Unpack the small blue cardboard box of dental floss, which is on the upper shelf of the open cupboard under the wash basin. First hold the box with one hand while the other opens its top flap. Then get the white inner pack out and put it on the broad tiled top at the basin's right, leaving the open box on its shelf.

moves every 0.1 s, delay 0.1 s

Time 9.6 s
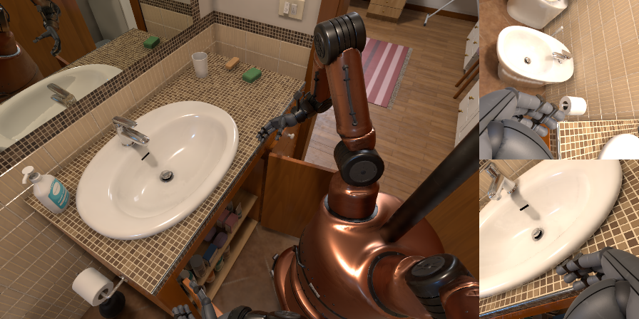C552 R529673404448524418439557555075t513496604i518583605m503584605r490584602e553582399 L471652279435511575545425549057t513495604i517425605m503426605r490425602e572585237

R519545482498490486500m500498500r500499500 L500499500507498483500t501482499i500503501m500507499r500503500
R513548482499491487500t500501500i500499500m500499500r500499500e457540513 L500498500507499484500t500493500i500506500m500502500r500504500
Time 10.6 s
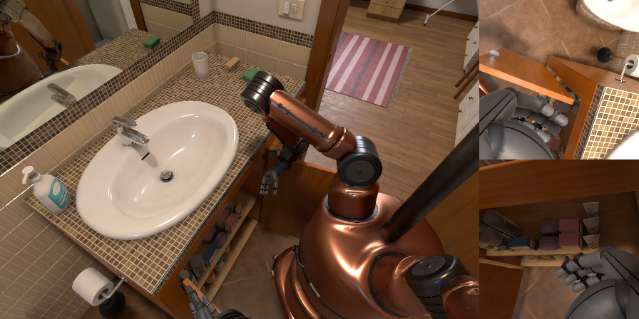C552 R525724380481550415452571552067t513500604i518579605m503581605r490581602e514619394 L477648278444529578486404526040t513486604i517434605m504433605r490433602e572584238

R471534468513500497500r500498500e477517451 L514490497507498484500t500496500i500503500m500502500
R471532467514500499500t500499500m500498500e480517443 L515489498507497484500t501486497i500509499m500506499r500504500
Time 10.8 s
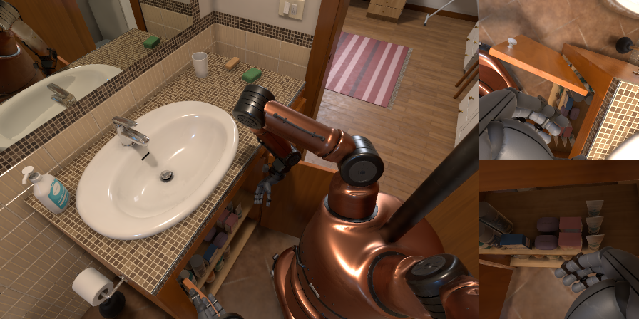C552 R519732374484558420454567558067t512500604i517579605m503580605r490580602e508623384 L480646278446532578474406521029t513478604i517438605m504436605r490436602e572584238

R472531467515500502500e484521438 L516488498507497483500t500499500i500501500m500501500
R471532467515499506500t500501500i500499500r500499500e488526436 L516487498507498483500t500490498i500506499m500504499
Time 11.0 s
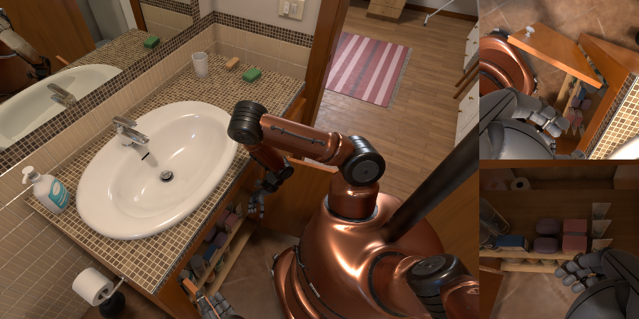C552 R512739367484566427453560564066t512500604i517579605m503578605r490579602e504627371 L483643277449535578461409515021t514474603i517441604m504438605r490438602e572584238

R474532471514498510500t500504500i500498500e493534442 L512490498504498487500t499508502i500498501m500501501
R478532479512497513500t500501500i500499500m500499500r500499500e497541452
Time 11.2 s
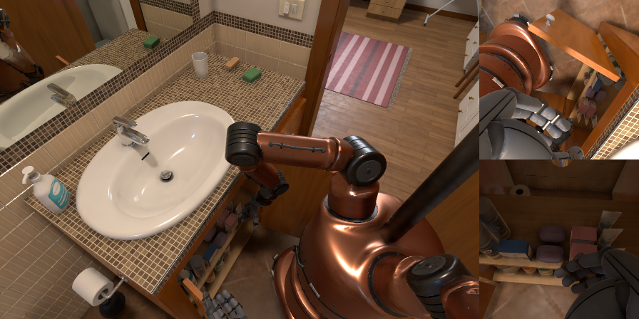C552 R506746360481572434448550569064t512501604i517578605m503578605r490579602e503634358 L486641277451538579452413512019t513473603i517442604m504439605r490439602e572584238

R482531486511495515500t500503500i500498500m500498500r500499500 L501499501
R486528491510494516500t501500500i500499500m500499500r500499500 Lt500504500
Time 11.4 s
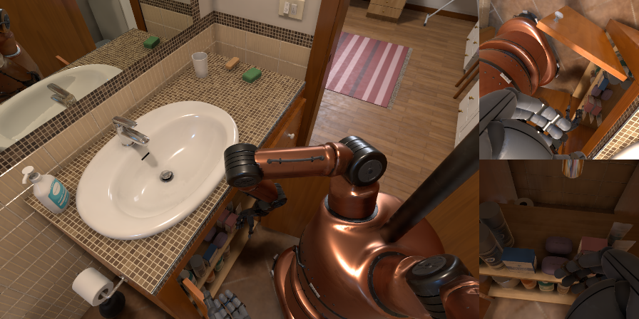C552 R502753357475575439440538571062t512502604i517577605m503577605r490578602e502644349 L486641277452538579451414512028t513480605i517440605m504439606r490439602e572584239

R488526496508493516500t500499500r500499500
R489525500507492516500t500499500m500499500r500499500
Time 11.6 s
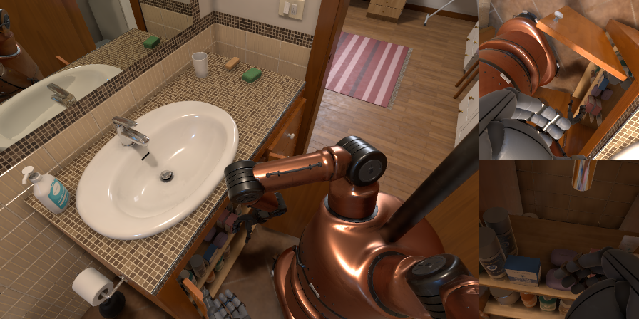C552 R498759356470576442433526569062t513502604i517576605m503577605r490578602e503654346 L486641277452538579451414512030t513482604i517440605m504439606r490439602e572584239

R490525503506492517500
R491523504505492516500t500501500i500499500r500499500e510545498 L500499500501500500500
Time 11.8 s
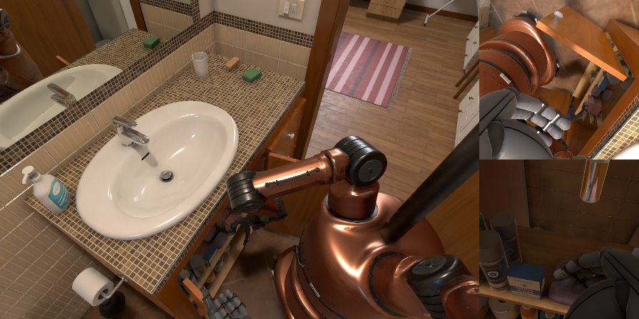C552 R496764357464575444426513566062t513502604i517576605m503576605r490577602e505664345 L486641277452538579451414512030t513482604i517440605m504439606r490439602e572584239

R492522506504491516500t500504500i500498500m500499500e512544501
R491521507504490516500t500501500i500499500
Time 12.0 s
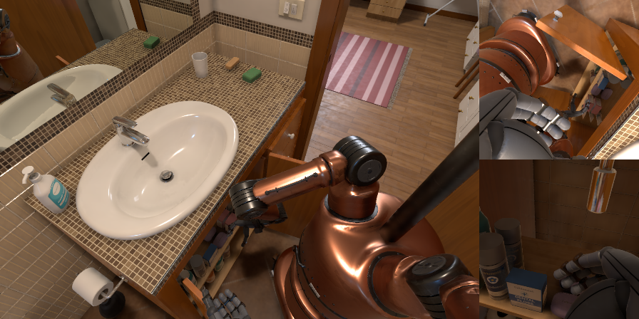C552 R494769358459572444421502561060t513503605i517576605m503576605r490577602e507674345 L486641277452537579451414511030t513482604i517440605m504439606r490439602e572584238

R494515506503492511500
R498506503
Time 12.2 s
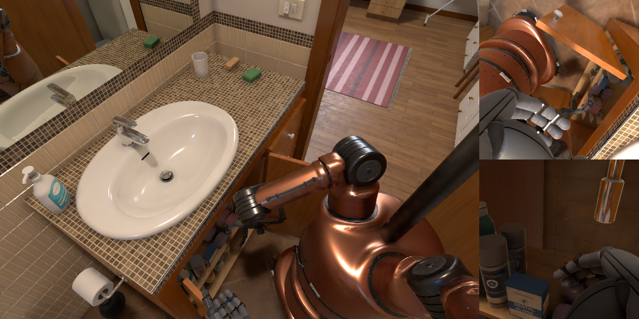C552 R492773360457570443417493555059t513504605i517575605m503576605r490577602e510681347 L486641277452537579451414511030t513482604i517440605m504439606r490439602e572584238

L501500500
hold
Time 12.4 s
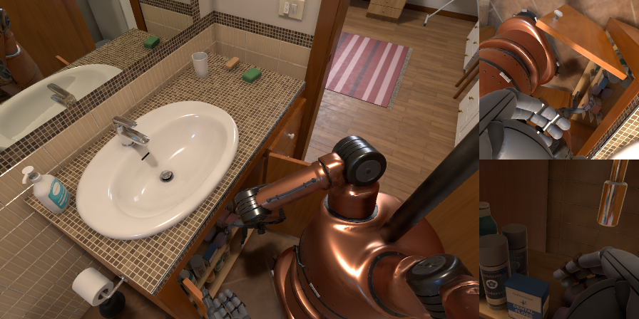C552 R492773360456570443417492555059t513503605i517575605m504575605r490577602e510681347 L486641277452537579451414511030t513482604i517440605m504439606r490439602e572584238

hold
R500503500 L500502500
R500510500e501511500 L500509500e500510498
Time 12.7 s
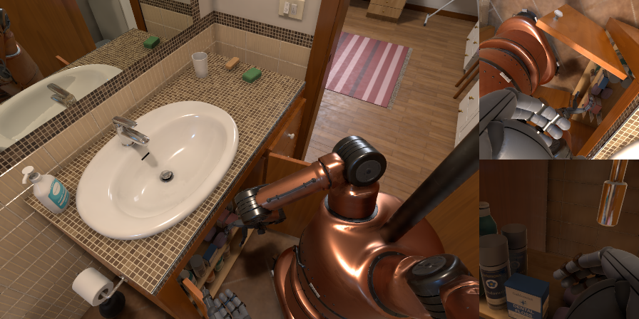C552 R492773360456570443417492555059t513503605i517575605m504575605r490577602e510681347 L486641277452537579451414511030t513482604i517440605m504439606r490439602e572584238

R500517500e500519500 L500518500e500519498
R500521500e500522500 L500522500e500522500
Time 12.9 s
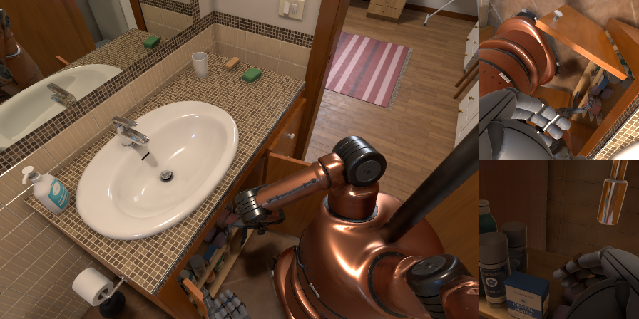C552 R492777360456570443417493555059t513503605i517575605m504575605r490577602e510685347 L486644277452538579451414511030t513482604i517440605m504439606r490439602e572588238

R500520500500500501500e500521501 L500520500e500521501
R500516500e499518500 L500516500e501519501
